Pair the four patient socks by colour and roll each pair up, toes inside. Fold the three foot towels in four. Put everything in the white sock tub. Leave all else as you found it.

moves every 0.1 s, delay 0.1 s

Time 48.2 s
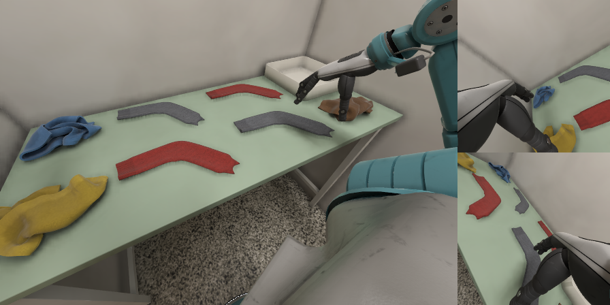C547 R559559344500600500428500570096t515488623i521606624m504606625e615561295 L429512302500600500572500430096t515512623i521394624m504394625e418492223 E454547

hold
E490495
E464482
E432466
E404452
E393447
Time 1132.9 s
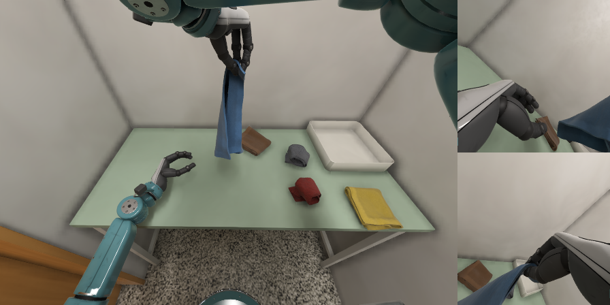C546 R505533343526593528564462567000t516539625i522550626m505547625e546497291 L466610342591498541541502409032t515477624i521429625m504430625e424614229 E495546

R495497499500508500500e481496491 L498501496501496497500e505501492
R496498499499507500500e483497492 L498501496501495497500e505502492
R496498499499507500500e484499493 L498502496500496497500e505502492
R497498499500505500500e487499494 L499501497500497498500e505501495
R498499500501503500500e492499496 L499501498500498499500e506501496
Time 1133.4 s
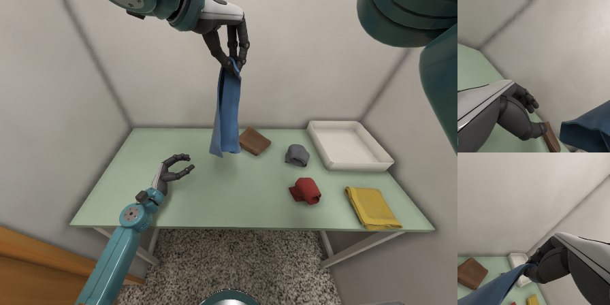C546 R503532343530593522573463557000t516539625i522550626m505547625e536496287 L464611340588493548548500412032t515477624i521429625m504430625e427615225 E495546

R499499500 Le504501498
R500500500500501500500
hold
hold
hold
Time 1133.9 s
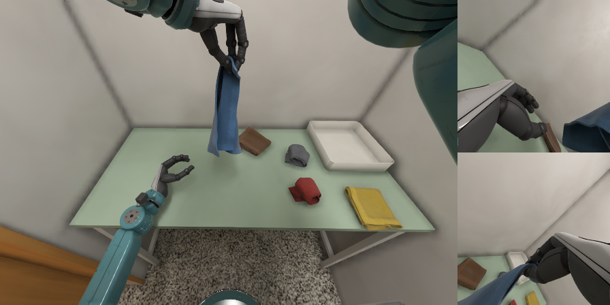C546 R502532343531593522575462554000t516539625i522550626m505547625e534496286 L464611340587492549549499413032t515477624i521429625m504430625e428615223 E495546

hold
hold
hold
hold
hold
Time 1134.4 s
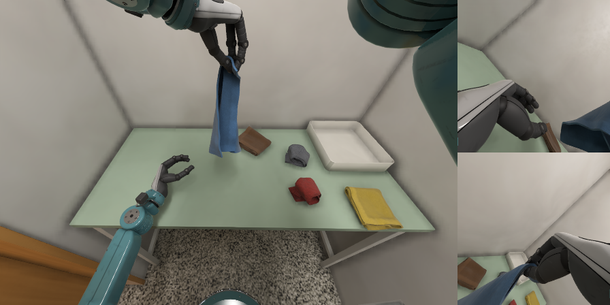C546 R502532343531593522575462555000t516539625i522550626m505547625e534496286 L464611340587492549549499413032t515477624i521429625m504430625e428615224 E495546

hold
hold
hold
hold
hold
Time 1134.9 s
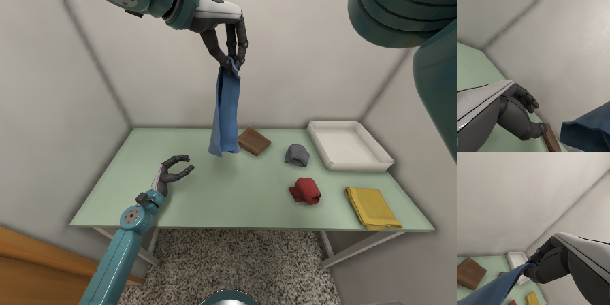C546 R502532343531593522575462555000t516539625i522550626m505547625e534496286 L464611340587492549549499413032t515477624i521429625m504430625e428615224 E495546

hold
hold
hold
hold
hold
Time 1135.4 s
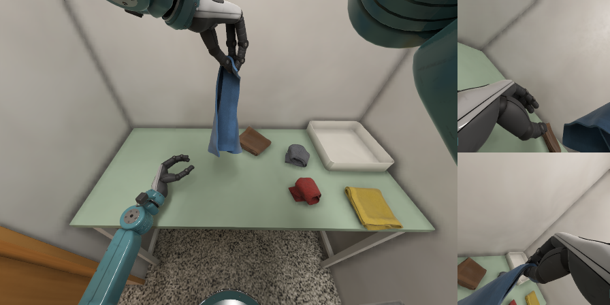C546 R502532343531593522575462555000t516539625i522550626m505547625e534496286 L464611340587492549549499413032t515477624i521429625m504430625e428615224 E495546

hold
R500500500500501501500 L501499500e495499500
R501501500500502502500 L502498500500499500500e489498501
R503503500499504502500e499500499 L502497499500499501500e482496502
R504504500499506503500 L503496499499499502500e475494503
R504503500500507503500e499499499 L505495499499499502500e465490509
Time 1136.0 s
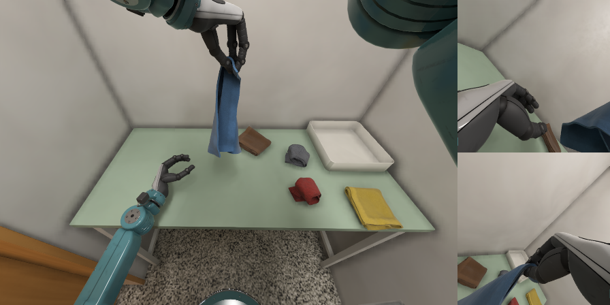C546 R503532343529593521577464552000t516539625i522550626m505547625e534496286 L465611339586492550550500413032t515477624i521429625m504430625e424614224 E495546

R505504500500507504500e499499499 L505495498499499502500e458485513
R506504500500507504500e500499499 L505495498498499502500e457481517
R506504500500507504500 L503494498499499502500e461479519
R506504500500507504500 L503497498498499503500
R506504500500508504500e500500500 L503497498498499503500
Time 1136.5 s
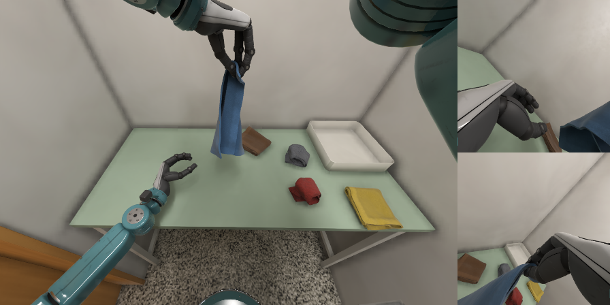C547 R503533345525595517585470543000t516539625i522550626m505547625e532494289 L465607342585497552552499415032t515477624i521429625m504430625e403605234 E495546

R505505500499508504500e498500499 L504496498498499502500
R505504500500507504500e499500501 L505495498498499502500
R505505500500507503500e501501501 L505495498498499503500
R506504500500507504500e502500501 L505495498
R506504499499507504500e502500501 L504496498499500502500
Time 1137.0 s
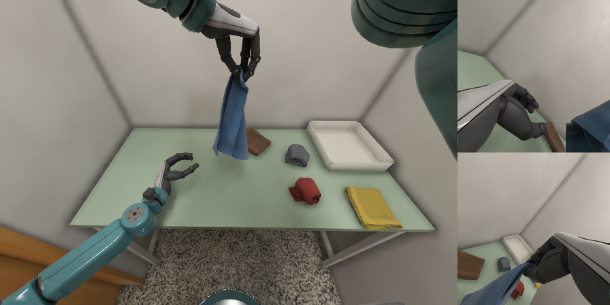C546 R508537342521597514592476530000t516539625i522550626m505547625e534496286 L469606338584503554554499416032t515477624i521429625m504430625e397601236 E495546

R506504499499507504500e502500501 L504496498499499503500
R505504500500508504500 L504495499498499503500
R505504500500508504500 L504495499498499502500
R506505500500507504500 L504495498498499502500
R506505500500507503500e503500501 L505495498499499503500
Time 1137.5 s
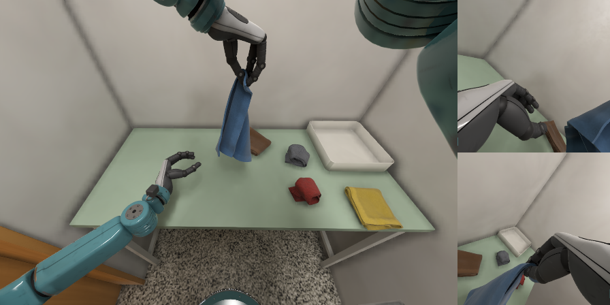C546 R511539342515598511597483518000t516539625i522550626m505547625e535497287 L471604337583508555555499417032t515477624i521429625m504430625e395598240 E495546

R506505500500507504500e502499501 L505496498499499503500
R505504500500507504500 L504495498499499502500
R506504500499507504500 L504495498498499502500
R506505500499507504500 L504495499498499502500
R505505499500508504500 L504495499499499503500
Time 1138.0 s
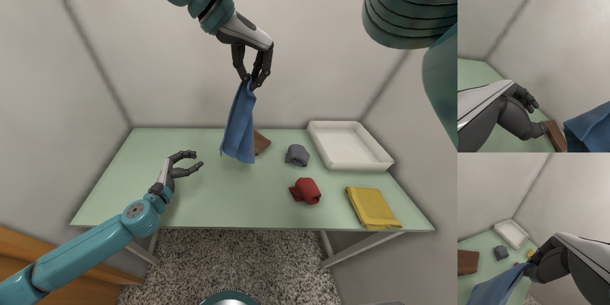C546 R513542342510599509599490505000t516539625i522550626m505547625e537497288 L473602336582513556557499418032t515477624i521429625m504430625e394596243 E495546

R505504499500508504500 L505496498499499503500
R506504500500507504500 L505495498498499502500
R506505500500507504500 L504496498498499502500
R506505500499507504500e504500502 L504496498498499502500
R506504500499507503500 L505495498499499502500
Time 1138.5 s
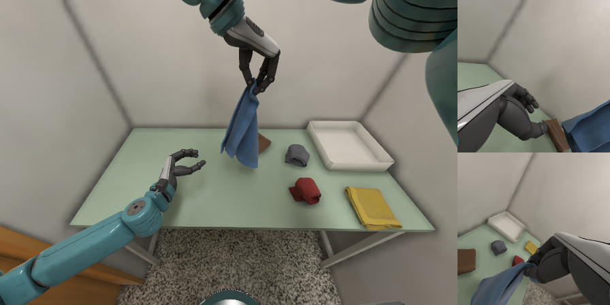C546 R516544342503600508600497492000t516539625i522550626m505547625e541498290 L475600335580518558559499419032t515477624i521429625m504430625e394595246 E495546

R505504499500507503500 L505495498499499503500
R505505499500508504500 L504496498498499503500
R506505500500508504500 L504496499498499502500
R506504500500507504500 L504495499499499502500
R505504500500506504500 L504496498499499502500
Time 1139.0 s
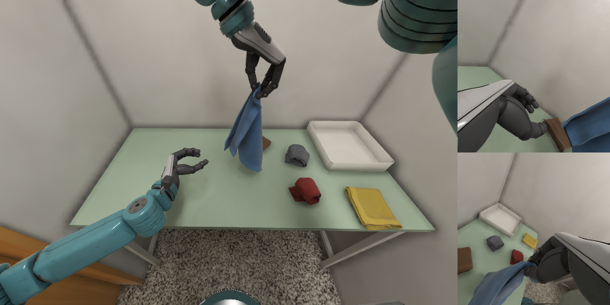C546 R519547341498600507598504478000t516539625i522550626m505547625e544498292 L478598334578523559560500420032t515477624i521429625m504430625e395595249 E495546

R505503499500506503500 L504496498499499502500
R504503499500505502500 L503497499499499502500
R502502500500503502500 L502498500
L501499500
hold
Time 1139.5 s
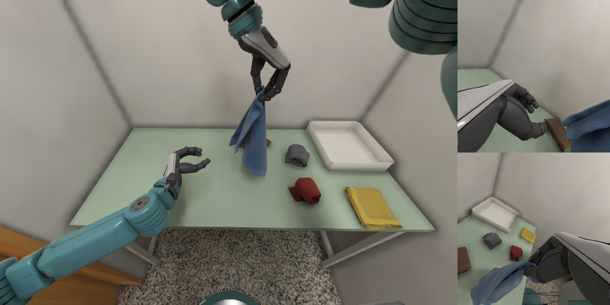C546 R521549341493599508595509470000t516539625i522550626m505547625e548499292 L479596334576527559562500421032t515477624i521429625m504430625e396595251 E495546

hold
hold
hold
hold
hold
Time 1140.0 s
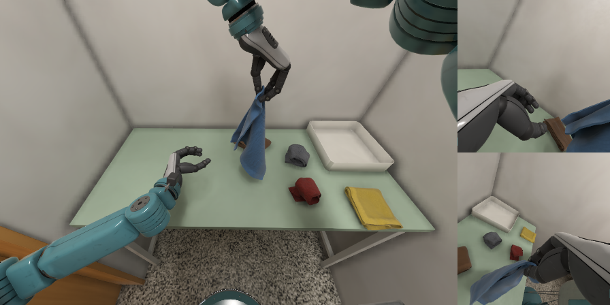C546 R521549341493599508595509469000t516539625i522550626m505547625e548499293 L479596334576527559562500421032t515477624i521429625m504430625e396595251 E495546

hold
hold
hold
hold
hold
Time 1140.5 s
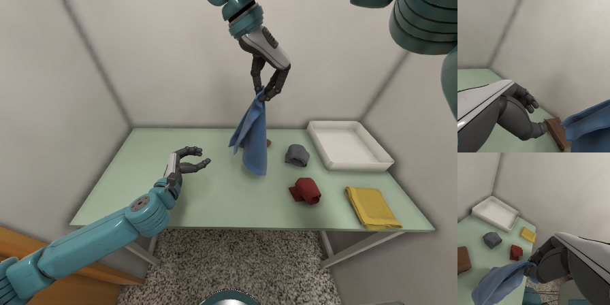C546 R521549341493599508595509470000t516539625i522550626m505547625e548499293 L479596334576527559562500421032t515477624i521429625m504430625e396595251 E495546

hold
hold
hold
hold
hold
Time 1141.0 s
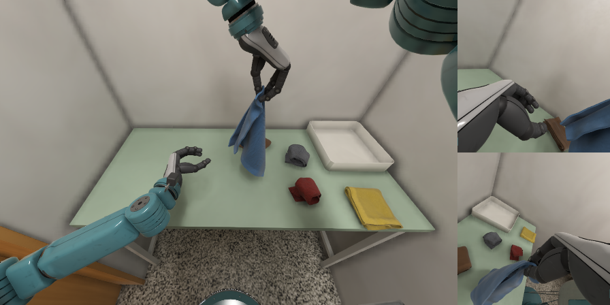C546 R521549341493599508595509470000t516539625i522550626m505547625e548499293 L479596334576527559562500421032t515477624i521429625m504430625e396595251 E495546

hold
hold
hold
hold
hold
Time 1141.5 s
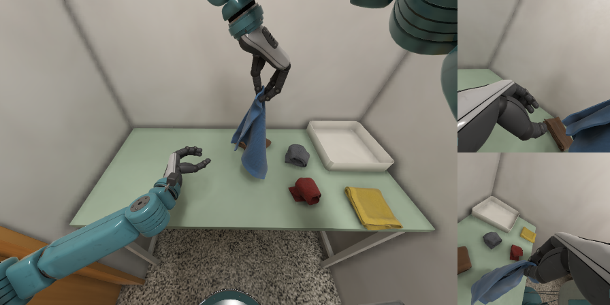C546 R521549341493599508595509470000t516539625i522550626m505547625e548499293 L479596334576527559562500421032t515477624i521429625m504430625e396595251 E495546

hold
hold
hold
hold
hold
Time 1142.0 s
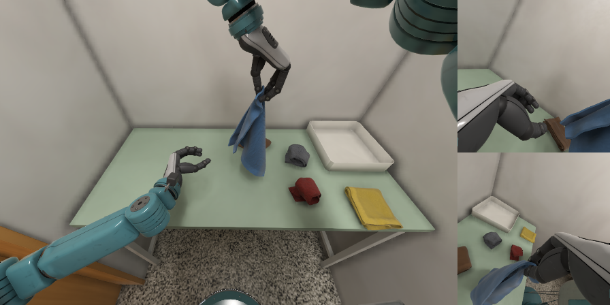C546 R521549341493599508595509470000t516539625i522550626m505547625e548499293 L479596334576527559562500421032t515477624i521429625m504430625e396595251 E495546

hold
hold
hold
hold
hold
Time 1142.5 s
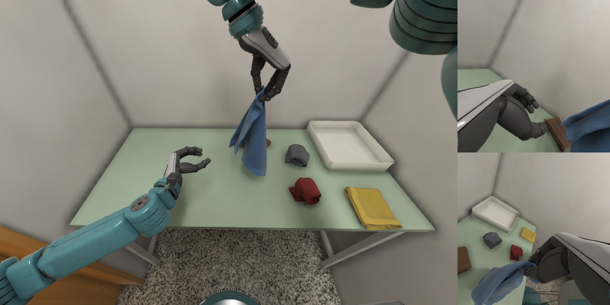C546 R521549341493599508595509470000t516539625i522550626m505547625e548499293 L479596334576527559562500421032t515477624i521429625m504430625e396595251 E495546

hold
hold
hold
hold
hold
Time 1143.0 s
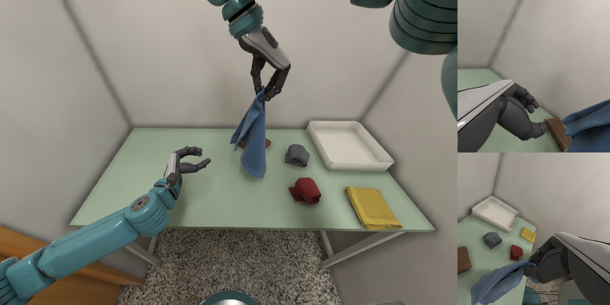C546 R521549341493599508595509470000t516539625i522550626m505547625e548499293 L479596334576527559562500421032t515477624i521429625m504430625e396595251 E495546

hold
hold
hold
hold
hold
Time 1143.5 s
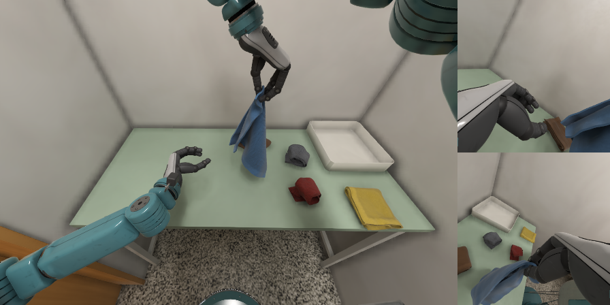C546 R521549341493599508595509470000t516539625i522550626m505547625e548499293 L479596334576527559562500421032t515477624i521429625m504430625e396595251 E495546

hold
hold
hold
hold
hold
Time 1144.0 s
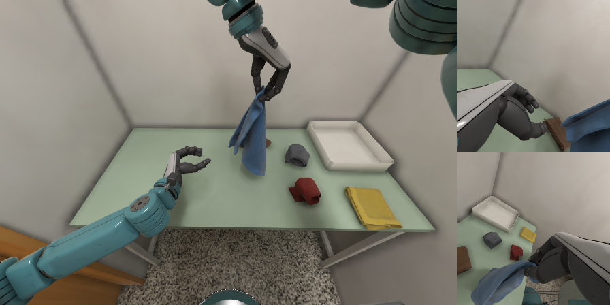C546 R521549341493599508595509470000t516539625i522550626m505547625e548499293 L479596334576527559562500421032t515477624i521429625m504430625e396595251 E495546

hold
hold
hold
hold
hold
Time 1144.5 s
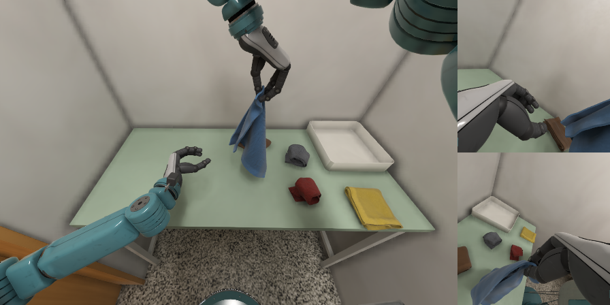C546 R521549341493599508595509470000t516539625i522550626m505547625e548499293 L479596334576527559562500421032t515477624i521429625m504430625e396595251 E495546

hold
hold
hold
hold
L501500502
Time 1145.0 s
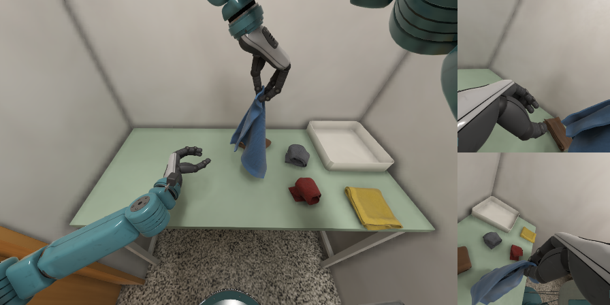C546 R521549341493599508595509470000t516539625i522550626m505547625e548499293 L479596334576527559562500421032t515477624i521429625m504430625e396595251 E495546

L503500506500501499500
L506500510500503499500
L508500514501503499500
L510500516501504498500
L511501517501504498500
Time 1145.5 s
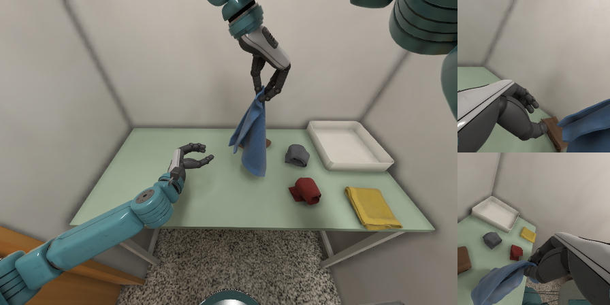C546 R521549341493599508595509470000t516539625i522550626m505547625e548499293 L482596338578525557559500419032t515477624i521429625m504430625e398594253 E495546

L510501518501504498500
L511500517501505498500
L511500517501505498500
L511500517501504498500
L510501517501504498500
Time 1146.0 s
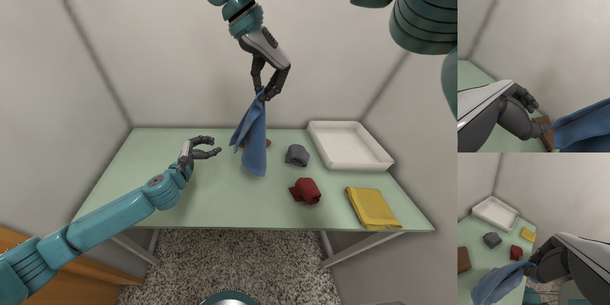C546 R521549341493599508595509470000t516539625i522550626m505547625e548499292 L488596347584521550552499414032t515477624i521429625m504430625e402594259 E495546

L509501515501504498500
L506501511
L504500508501501499500
L502500504
hold
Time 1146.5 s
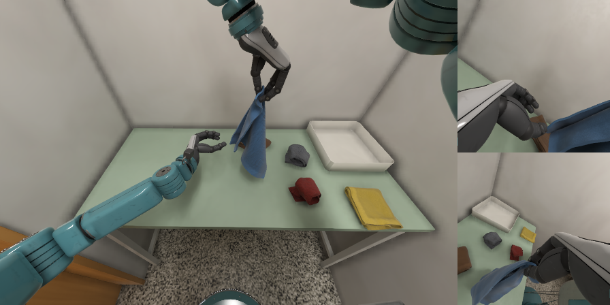C546 R521549341493599508595509470000t516539625i522550626m505547625e548499292 L492596353587518547547500412032t515477624i521429625m504430625e407593264 E495546

hold
hold
hold
hold
hold
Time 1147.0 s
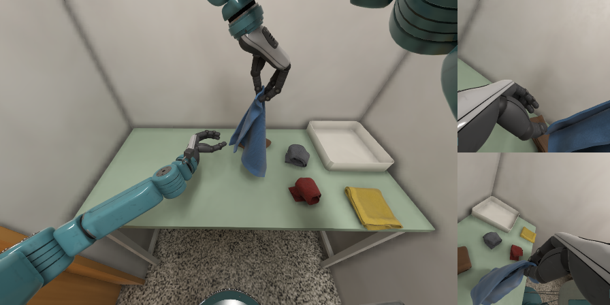C546 R521549341493599508595509470000t516539625i522550626m505547625e548499293 L492596353587518547548500412032t515477624i521429625m504430625e407593264 E495546

hold
hold
hold
hold
L502500499500499500500
L505500497500498500500
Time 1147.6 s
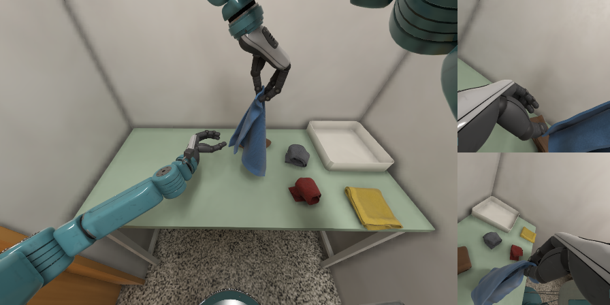C546 R521549341493599508595509470000t516539625i522550626m505547625e548499293 L492596353586518547548500412032t515477624i521429625m504430625e407593264 E495546

L509500497500496500500
L510501497500495500500
L511501499500495500500
L512501501500495499500
L512501505500496500500
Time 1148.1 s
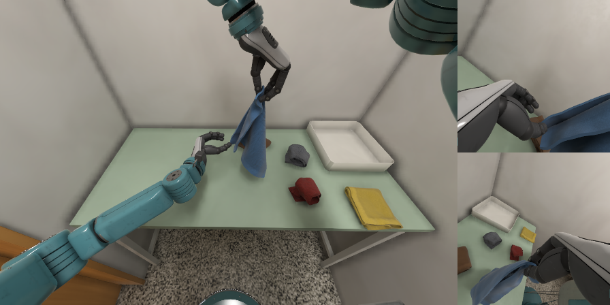C546 R521549341493599508595509470000t516539625i522550626m505547625e548499293 L497596352583518553554500416032t515477624i521429625m504430625e412596264 E495546

L511500508500497500500
L509500509
L508500509
L506500507
L503500505
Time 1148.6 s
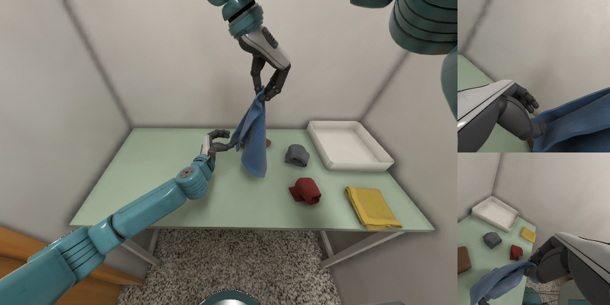C546 R521549341493599508595509470000t516539625i522550626m505547625e548499293 L502597357581517556557500418032t515477624i521429625m504430625e420598266 E495546

hold
hold
L500500500
hold
hold
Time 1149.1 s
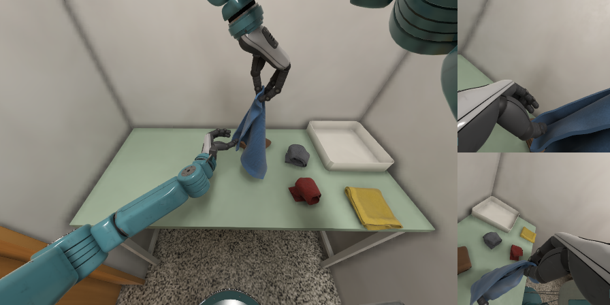C546 R521549341493599508595509470000t516539625i522550626m505547625e548499293 L502597357581517556557499418032t515477624i521429625m504430625e421597267 E495546

hold
hold
hold
hold
hold
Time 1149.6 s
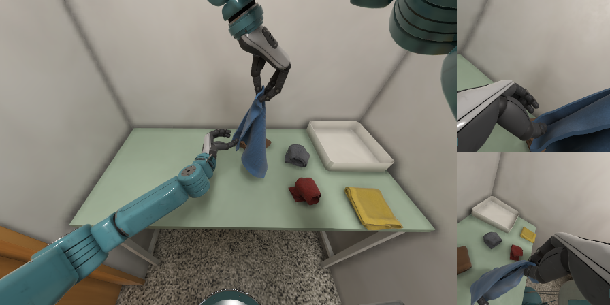C546 R521549341493599508595509470000t516539625i522550626m505547625e548499293 L502597357581517556557500418032t515477624i521429625m504430625e421597267 E495546

hold
hold
hold
hold
hold
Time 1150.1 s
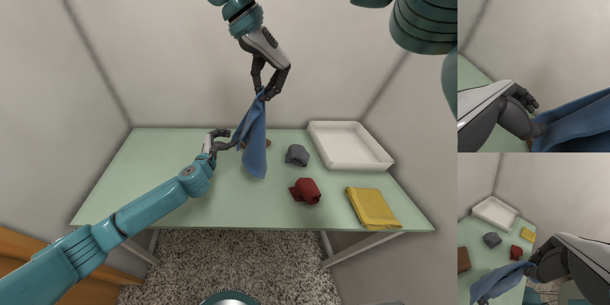C546 R521549341493599508595509470000t516539625i522550626m505547625e548499293 L502597357581517556557500418032t515477624i521429625m504430625e421597267 E495546

hold
hold
hold
hold
hold
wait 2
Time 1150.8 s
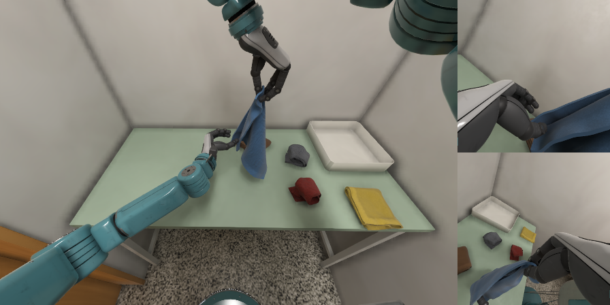C546 R521549341493599508595509470000t516539625i522550626m505547625e548499293 L502597357581517556557500418032t515477624i521429625m504430625e421597267 E495546

hold
hold
hold
hold
hold
hold
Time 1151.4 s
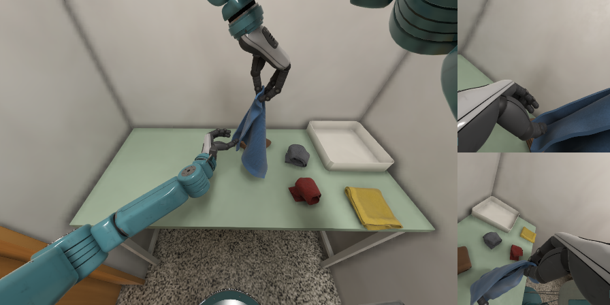C546 R521549341493599508595509470000t516539625i522550626m505547625e548499293 L502597357581517556557500418032t515477624i521429625m504430625e421597267 E495546

hold
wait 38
L499500499
R500500500500500499500 L497500498500499500500
R500500500500500497500 L495500496
R500500500500500496500 L494499495500498500500
